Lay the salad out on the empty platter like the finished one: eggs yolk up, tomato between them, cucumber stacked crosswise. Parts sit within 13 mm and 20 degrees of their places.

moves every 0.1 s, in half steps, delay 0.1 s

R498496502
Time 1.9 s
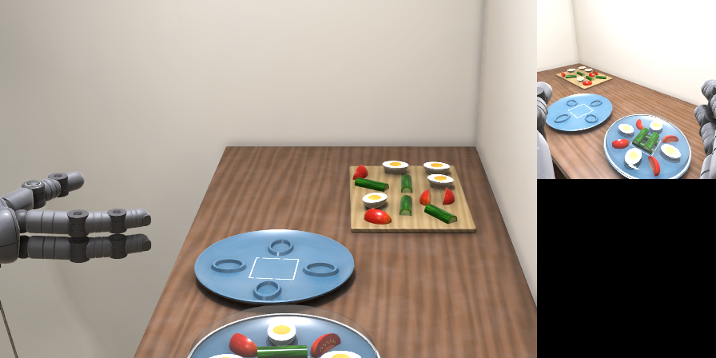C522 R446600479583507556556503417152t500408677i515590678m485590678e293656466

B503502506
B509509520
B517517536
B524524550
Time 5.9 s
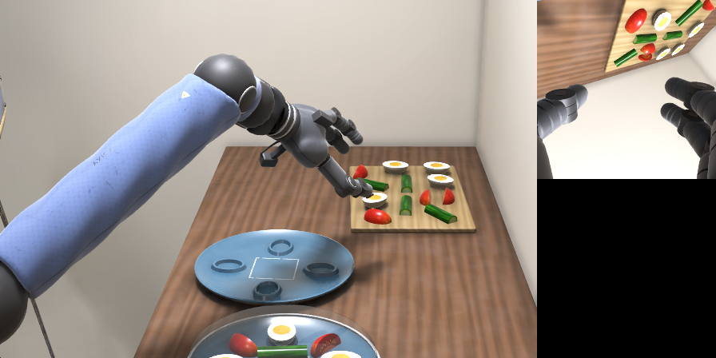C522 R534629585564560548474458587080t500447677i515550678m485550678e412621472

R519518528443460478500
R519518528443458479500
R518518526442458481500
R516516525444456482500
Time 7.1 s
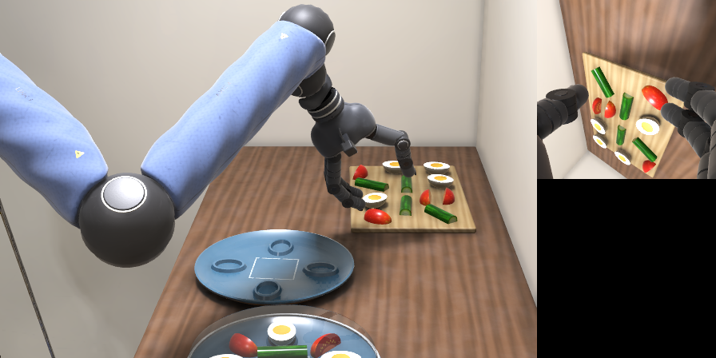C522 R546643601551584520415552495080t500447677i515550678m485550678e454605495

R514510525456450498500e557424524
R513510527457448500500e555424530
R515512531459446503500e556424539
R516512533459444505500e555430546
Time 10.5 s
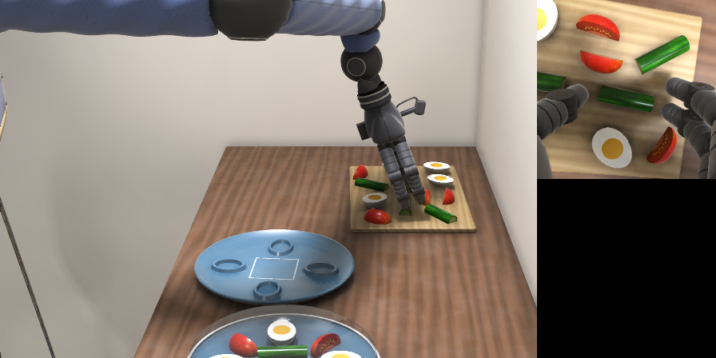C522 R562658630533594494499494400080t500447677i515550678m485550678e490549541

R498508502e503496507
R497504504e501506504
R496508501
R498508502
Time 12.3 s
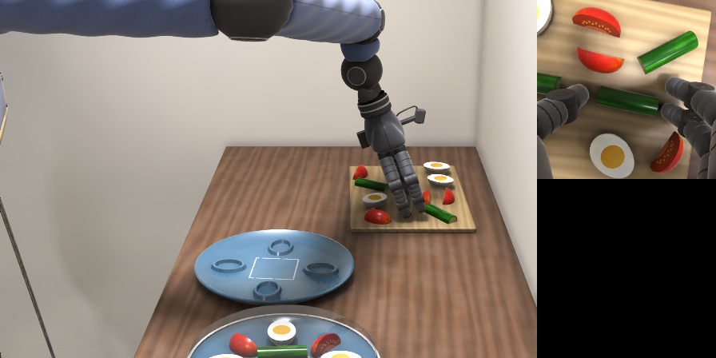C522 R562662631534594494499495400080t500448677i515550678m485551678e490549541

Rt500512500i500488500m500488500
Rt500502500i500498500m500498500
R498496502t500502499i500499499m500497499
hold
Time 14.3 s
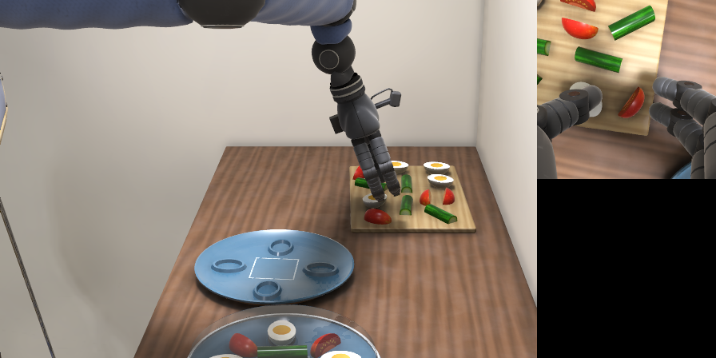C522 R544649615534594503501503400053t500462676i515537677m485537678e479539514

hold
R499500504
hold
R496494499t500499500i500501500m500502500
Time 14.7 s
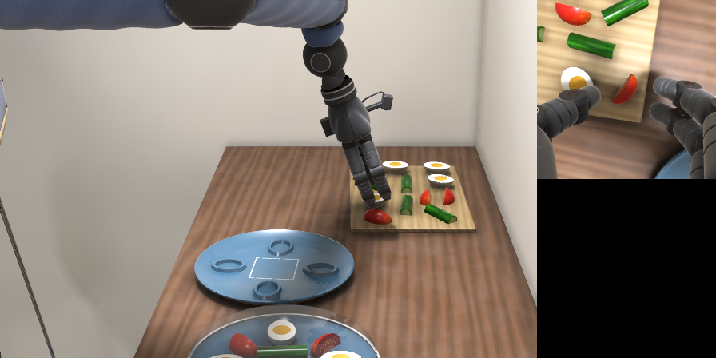C522 R544649615533594504501504400054t500461677i515537678m485537678e479539514

R503486507t500490500i500510500m500510500
R515478517t500487500i500514500m500514500
R537478533496502499500
R560486549492504499500t500494500
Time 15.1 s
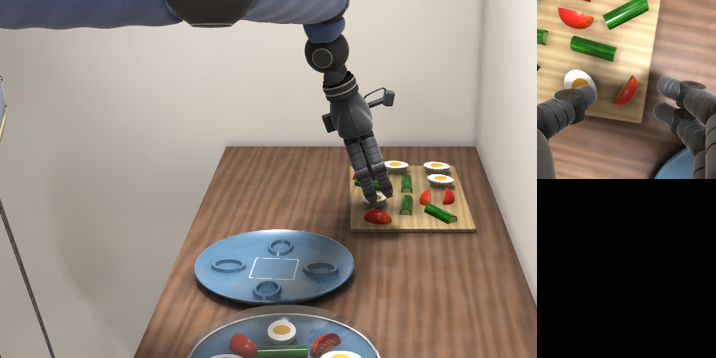C522 R547646617533594504501504400073t500451677i515547678m485547679e481537519

R569504559488506500500
R565524557486506499500
R545536541490504498500
R519538518
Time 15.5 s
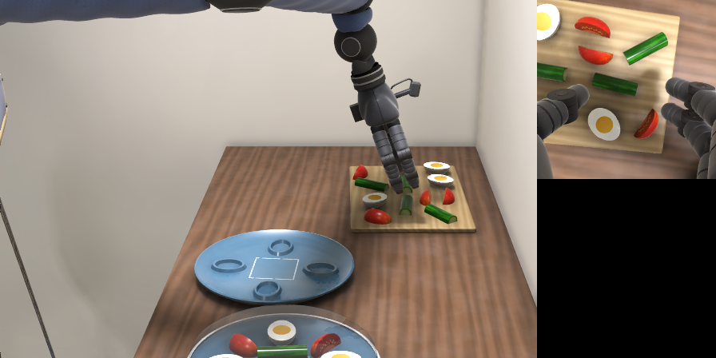C522 R561650629533594495497496400080t500448677i515551678m485551678e489539540

R504524503498502498500
hold
hold
R497498504
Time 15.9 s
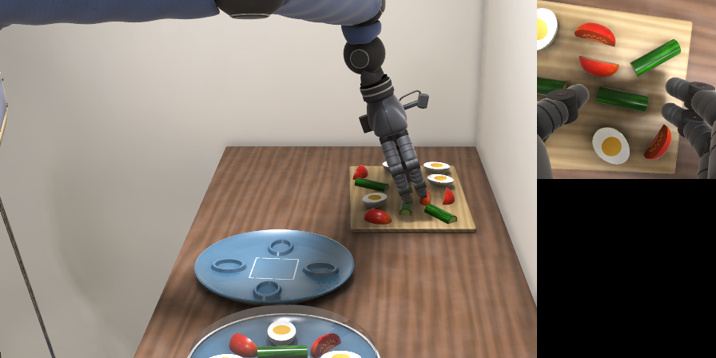C522 R563654630533594493496494400080t500448677i515551678m485551678e490541542

hold
R497504504
R495512503500498498500
R495520503e503510507
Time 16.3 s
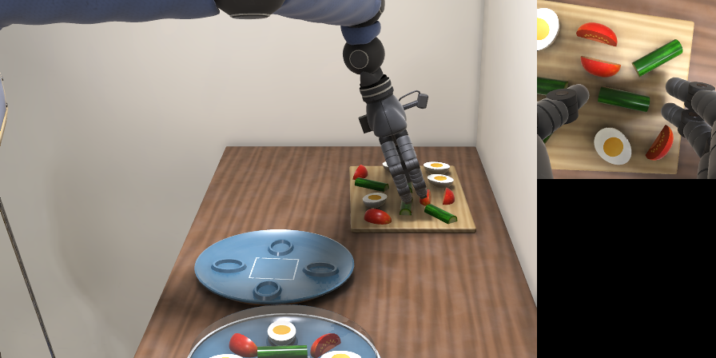C522 R563655631533594493496494400080t500448677i515551678m485551678e490542542

R496524501e503514507
R498522502
R498516502
R498506502
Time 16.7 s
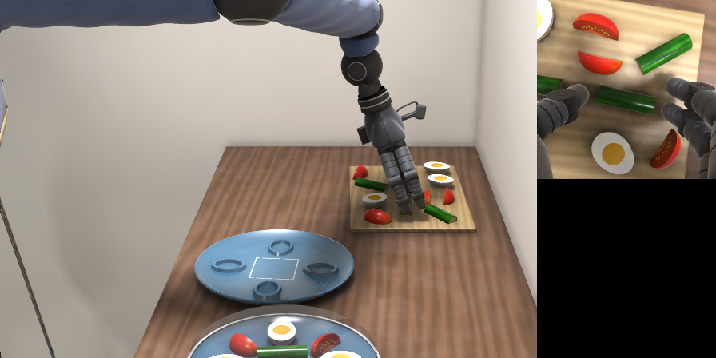C522 R562661631534594494497494400080t500448677i515551678m485551678e490544543

hold
hold
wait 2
R498498500
hold
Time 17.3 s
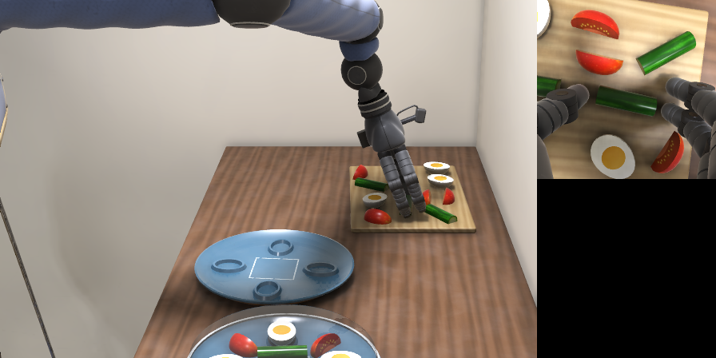C522 R562662630534594494497495400080t500448677i515551678m485551678e490545543

R498496500
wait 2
Rt500502500i500498500m500499500
Rt500510500i500490500m500490500
Rt500512500i500488500m500488500
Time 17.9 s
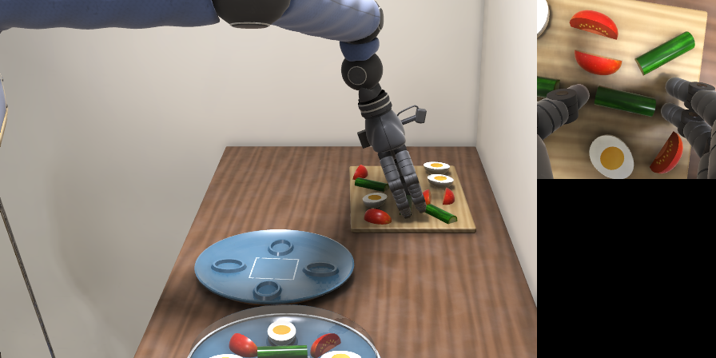C522 R562662630534594494497495400076t500450677i515549678m485549679e490544543

Rt500511500i500489500m500488500
Rt500503499i500497499m500498499
Rt500503499i500499499m500498499
hold
R496478499t500505500i500498500m500494500
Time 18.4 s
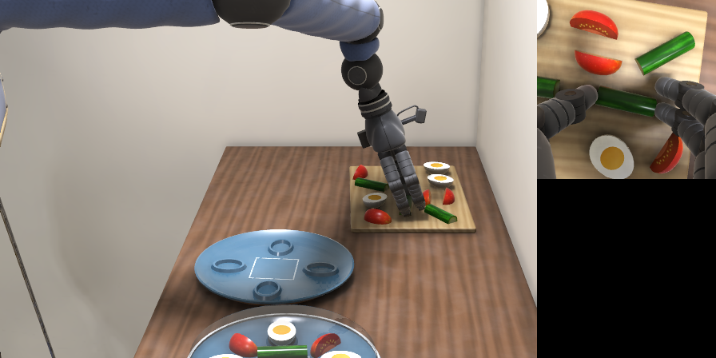C522 R562662630534594494497495400061t500458676i515540678m485543678e490544543

R494454497
R470442476504498499500
R434444447510498500500m500494499
R410460425514498502500e451462377
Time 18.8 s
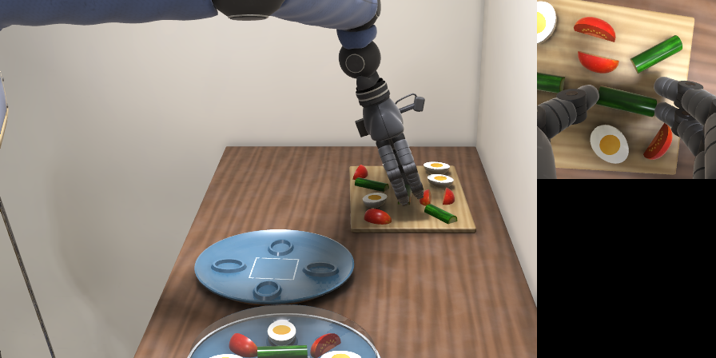C522 R558653626535594496497497400059t500459677i515538678m485543679e486539530

R401476417514496502500e440464371
R395488418509496504500e437488377
R393496418e440504394
R393498418497498506500e442504406
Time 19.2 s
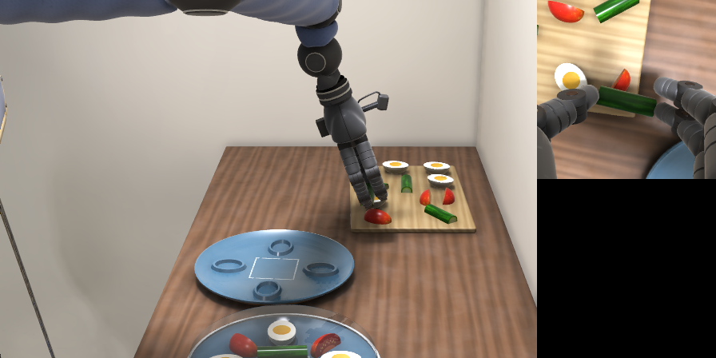C522 R536648608534594505500505400059t500459677i515538678m485542678e473534504

R391500415495498505500e440504414
R392502413493500505500e441504422
R392504413489500502500e443506431
R393514418488500500500e448512440
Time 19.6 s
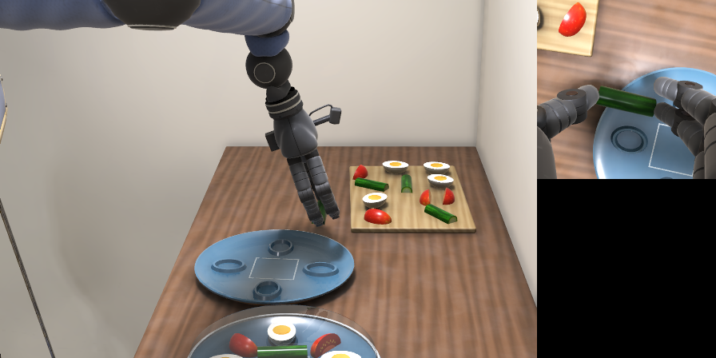C522 R513648589533595502501501400059t500459677i515538678m485542678e460534487

R399522421488500500500e446520437
R418530436492500499500e456522453
R446538460e469526468
R473528483498500502500
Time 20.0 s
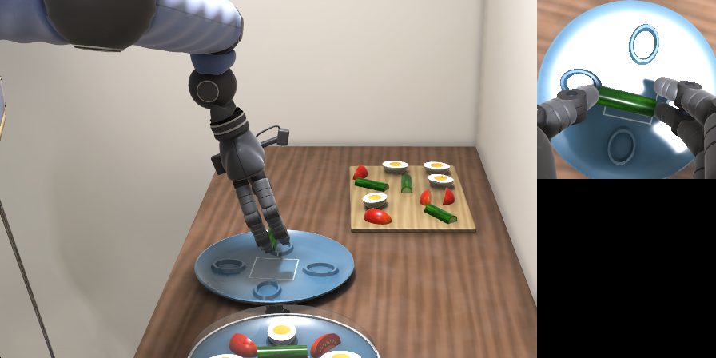C522 R494654573534594496501495400059t500459677i515538678m485542678e451539476

R489510496498500502500
hold
hold
hold
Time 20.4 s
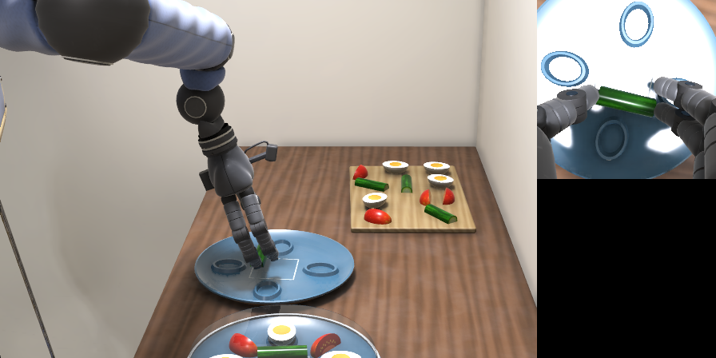C522 R493657572534594495501494400059t500459677i515538678m485542678e451539476

R497498504
R501502506500498500500
R503502509500496500500
R501504508
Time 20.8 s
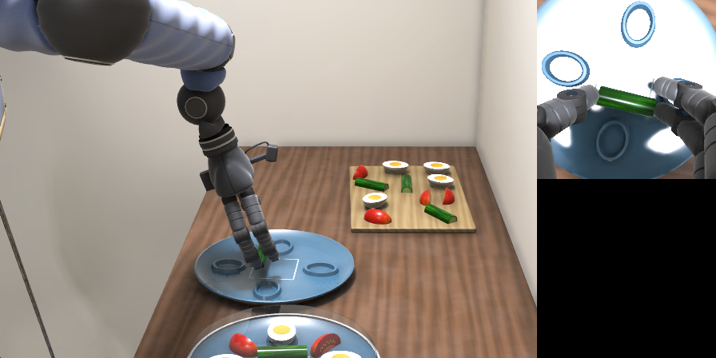C522 R493658573534594495502494400059t500459677i515538678m485542678e451540477

R497506504
R498508502
R498508502
R498508502
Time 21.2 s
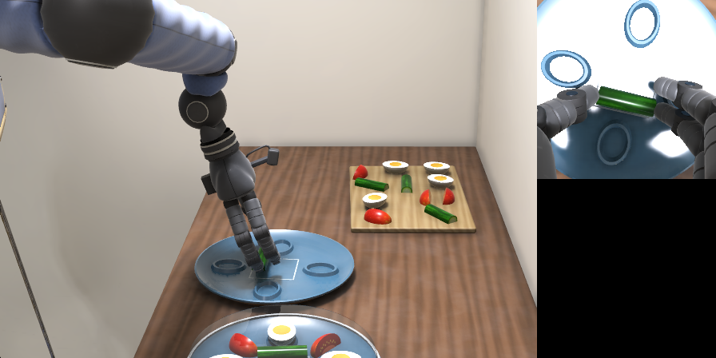C522 R493660573534594495503494400059t500459677i515538678m485542678e452541477

R498508502
R498508502
R497508504
R495508503
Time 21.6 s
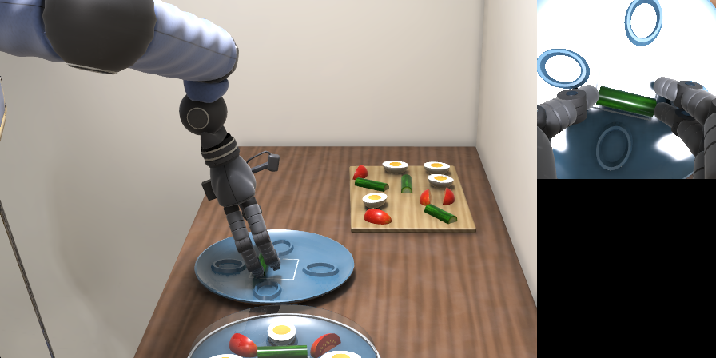C522 R493663573534594495503494400059t500459677i515538678m485542678e452542478

R496506501
R498496502
hold
hold
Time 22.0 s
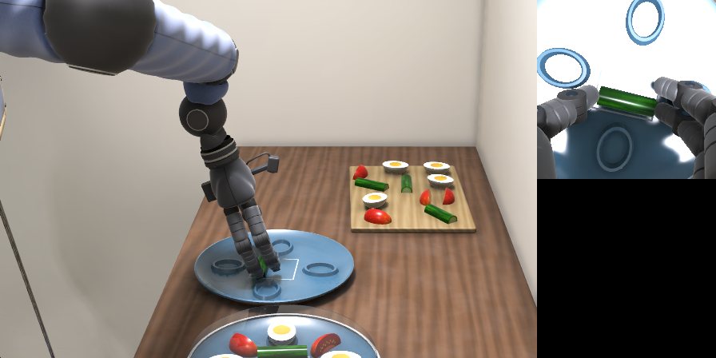C522 R493663573534594496503494400059t500459677i515538678m485542678e452543477

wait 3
Rt500503499m500497500
Rt500501500m500499500
Rt500499500i500501500m500501500
Rt500497500i500503500m500502500
Rt500496500i500504500m500503500
Rt500494500i500506500m500504500
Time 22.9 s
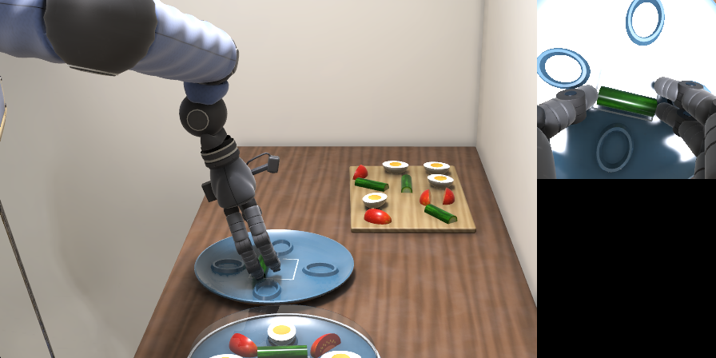C522 R493663573534594496503494400063t500456677i515540678m485545678e452543478

Rt500494500i500507500m500505500
Rt500496500i500506500m500502500
hold
hold
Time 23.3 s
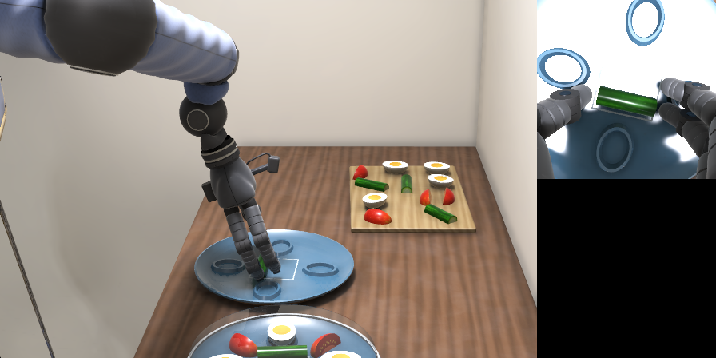C522 R493663573534594496503494400073t500451677i515546678m485548678e452543478

R496492501
R498472502
R507450507502506498500
R540440526512528500500
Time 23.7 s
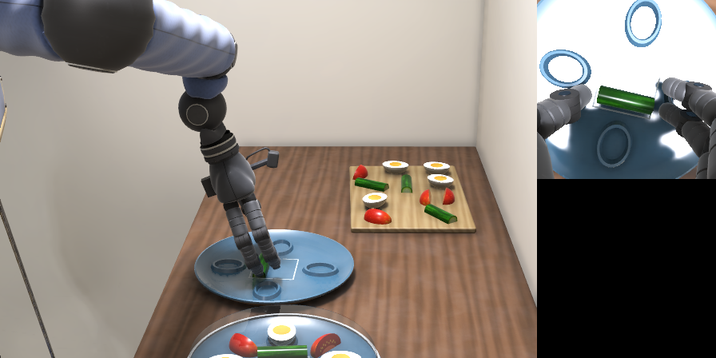C522 R494657574534594496501495400074t500451677i515547678m485548678e451540477

R574444542522552502500e522474524
R594460554532572502500e530482534
R599476557536584501500e532496534
R592486553536590501500e536506539
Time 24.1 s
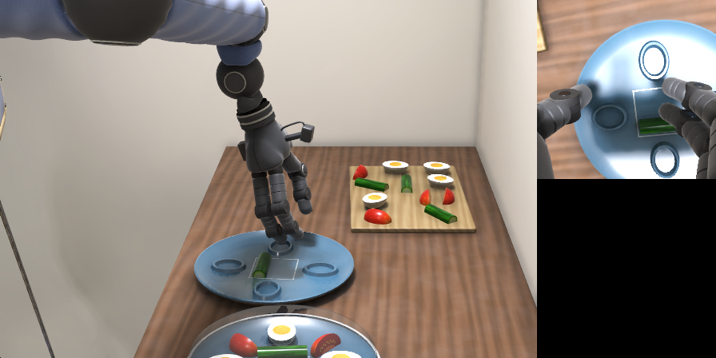C522 R513649584532595500452516414074t500451677i515547678m485548678e459536485

R586490550535590498500e535508541
R581494547533590498500
R577494546533590498500
R577496546533592498500
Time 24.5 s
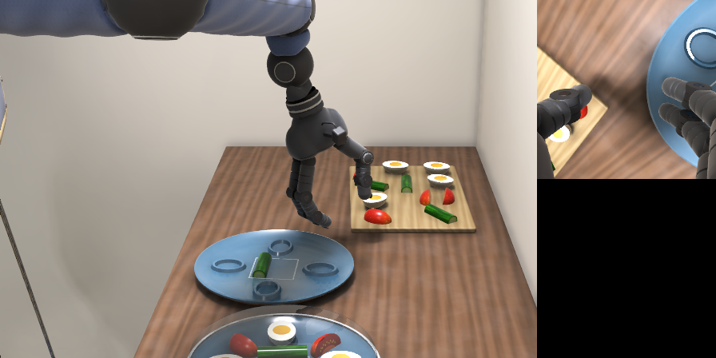C522 R532648595532595502410531471074t500451677i515547678m485548678e467538495

R579496547535590498500e533520545
R579498547535590498500
R581498547536590501500
R585502548538586505500
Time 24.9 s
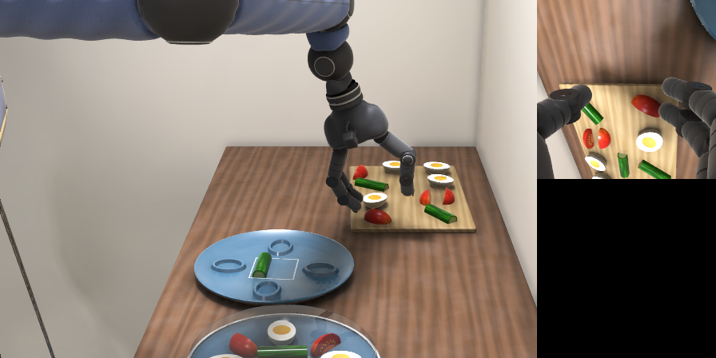C522 R550648605533594505415528544074t500451677i515547678m485548678e475543506

R591504549541584507500e528538546
R596508554541578509500e530542550
R592514551537566511500e526546549
R568524539527544509500e522542547
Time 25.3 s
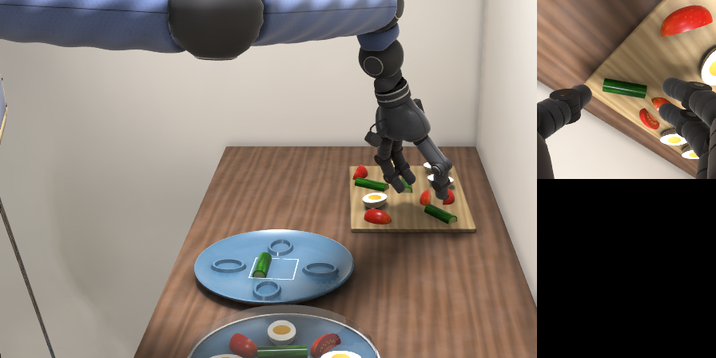C522 R571651617530594514454501589074t500451677i515547678m485548678e482551519

R540524524514524502500
R516512511506510499500
hold
hold
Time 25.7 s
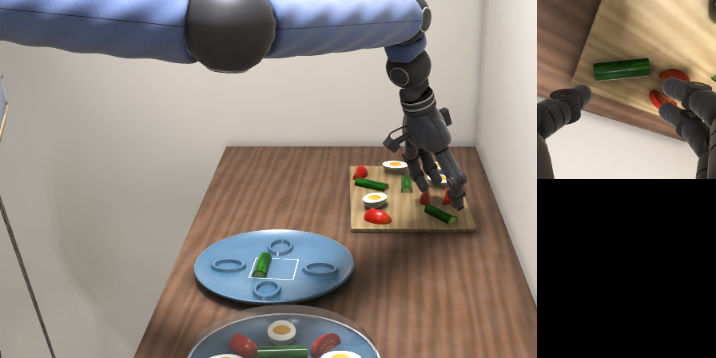C522 R577654620529594517464494593074t500451677i515547678m485548678e483554522

R498498500498500498500
R498498502
hold
R498498500
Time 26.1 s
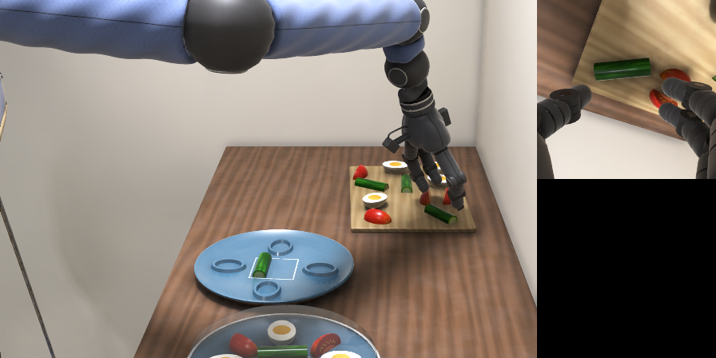C522 R577654620530594517464495593074t500451677i515547678m485548678e483554522

R502506498
R505516497
R502522498
R498524502
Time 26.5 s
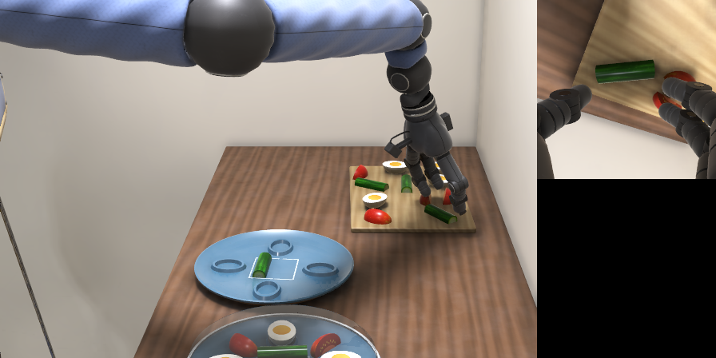C522 R578658619530594517464495593074t500451677i515547678m485548678e483556523

R496520501
R498510502
R498502502
hold
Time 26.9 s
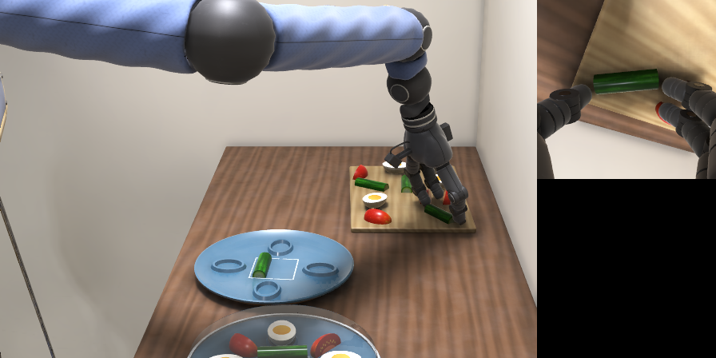C522 R578662619530594517464495593074t500451677i515547678m485548678e483558523

hold
Rt500501500i500499501m500499500
Rt500505500i500495501m500491500
Rm500489500
Rt500505500i500495500m500495500
Rt500505500i500495500m500495500
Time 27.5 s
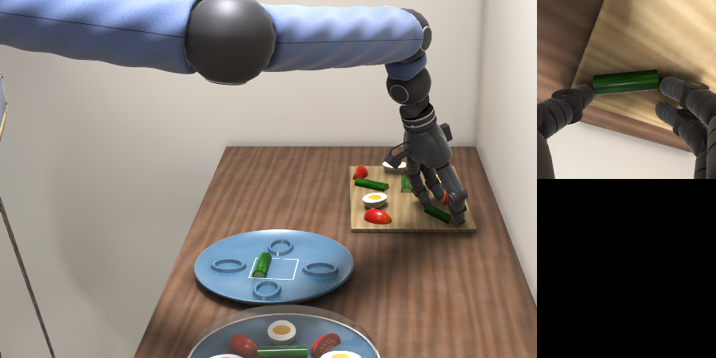C522 R578662619530594517464495593064t500455677i515543678m485540678e483558523

Rt500501500i500499500
Rt500503499i500497499m500497499
Rt500503499i500496499m500497499
Rt500505499i500495499m500497499
R498482502
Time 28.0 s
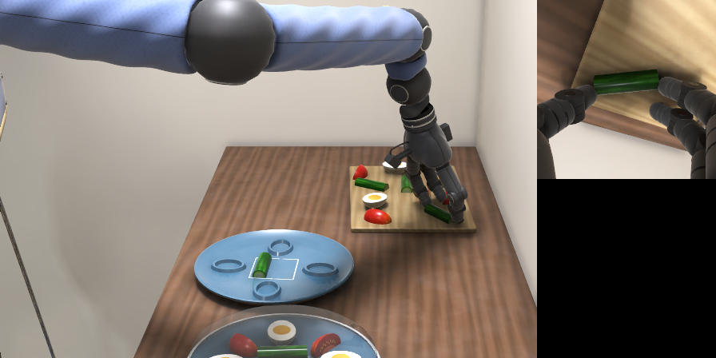C522 R578662619530594517464495593060t500457676i515542678m485536678e483558523

R496458501
R470442486498506500500
R432444461494514497500e478474451
R405458442492520497500e468474431
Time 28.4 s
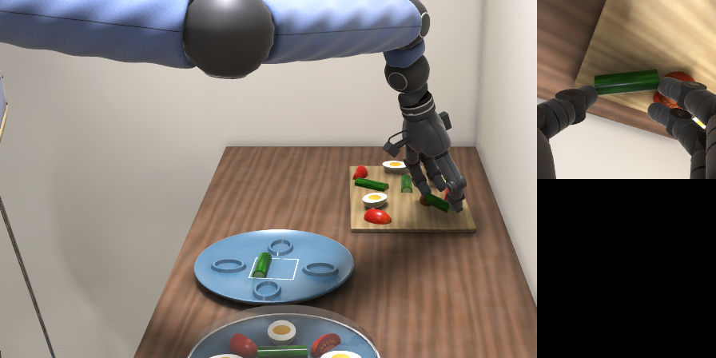C522 R573653616531594514468496595058t500458676i515542678m485535677e480553516

R392474436492526499500e467482435
R385490430496530501500
R387492431501532504500
R387500429505534507500
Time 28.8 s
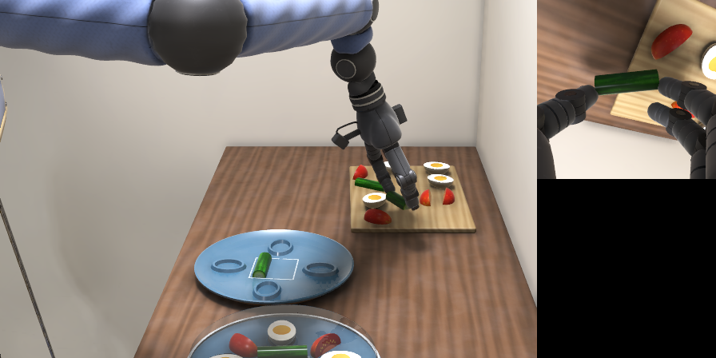C522 R550648601535593505487500599058t500458676i515542678m485535677e471551500

R385500428507536505500e448468428
R385502430507534505500e446468429
R383504430505532505500e442494428
R387516431502528502500e446492439
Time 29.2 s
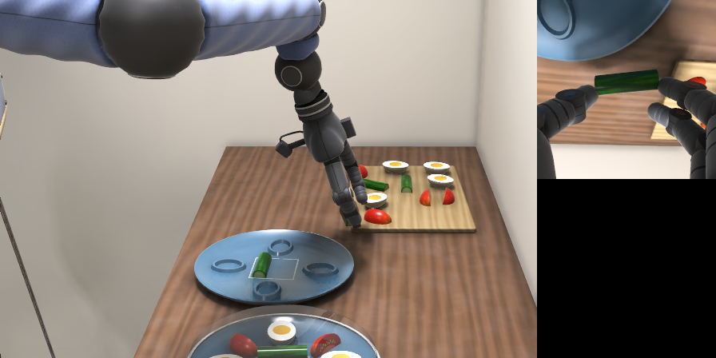C522 R526649585534594501513494599058t500458676i515542678m485535677e458547484

R394522434498524500500e452484451
R416532450498520500500e466496465
R446538470498512502500e479496480
R472530485500506502500e491494492
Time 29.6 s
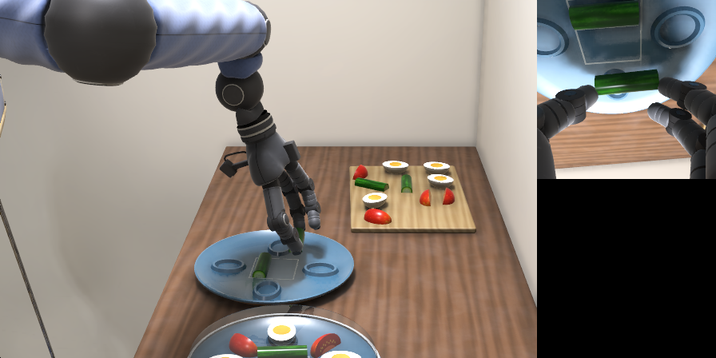C522 R506655573535594496529494595058t500458676i515542678m485535677e451545476

hold
hold
hold
R496498501
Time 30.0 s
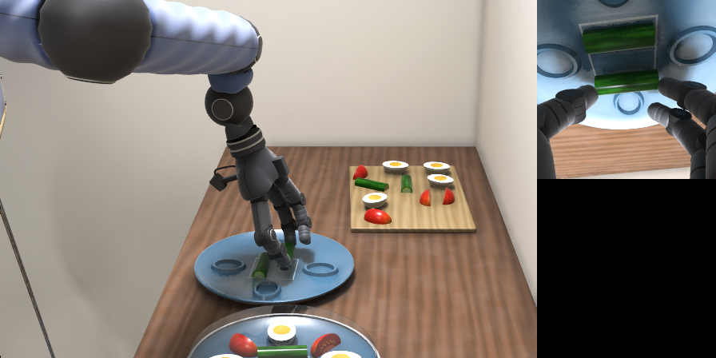C522 R504658571534594495531494595058t500458676i515542678m485535677e451544476

R498504502
R500510500
R498514500
R496516499
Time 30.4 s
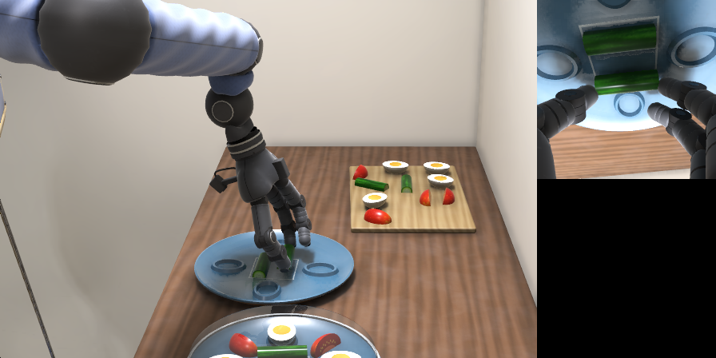C522 R504659571534594495531494595058t500458676i515542678m485535677e451545476

R498514502
R498508502
hold
hold
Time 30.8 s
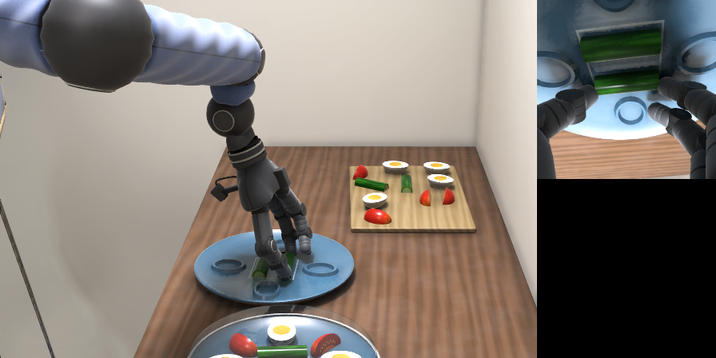C522 R504663571534594495531494595058t500458676i515542678m485535677e451547476

hold
Rt500502500i500497500
Rt500501500i500499500
Rt500498500i500502500m500502500
Rt500497500i500503500m500503500
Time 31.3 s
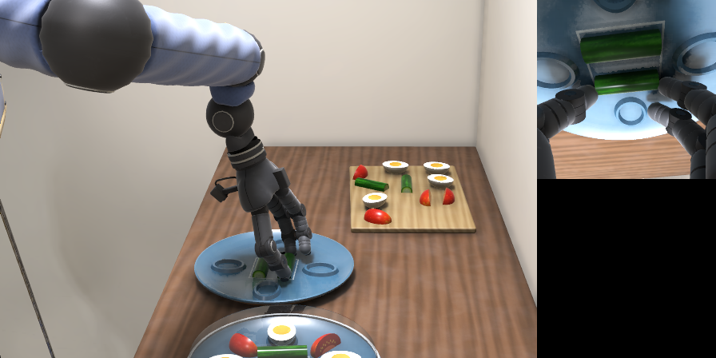C522 R504663571534594495531494595059t500457677i515543678m485535677e451547476

Rt500496500i500504500m500505500
Rt500496500i500504500
Rt500498500i500501500m500507500
Rm500506501
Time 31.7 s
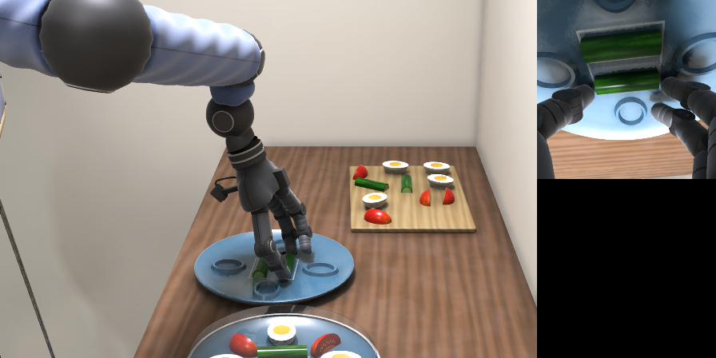C522 R504663571534594495531494595067t500453676i515547678m485540677e451547476

R498484502
R498460502
R516446521504506501500
R548444551510518502500m500501500e536470537
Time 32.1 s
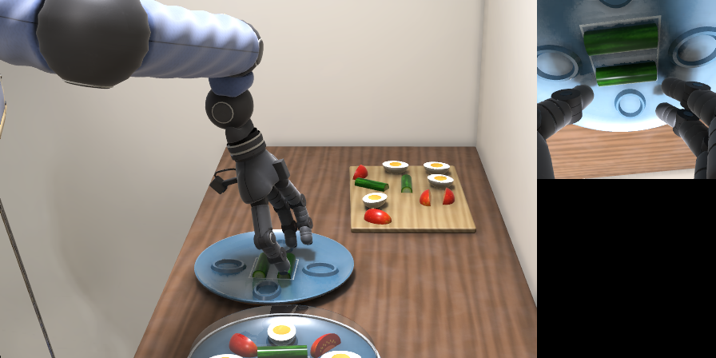C522 R505656572534594496532492594069t500453676i515546678m485545678e451544476

R574458576514528503500
R587476591518536501500
R590490596518542499500
R590494596516544499500e569504590
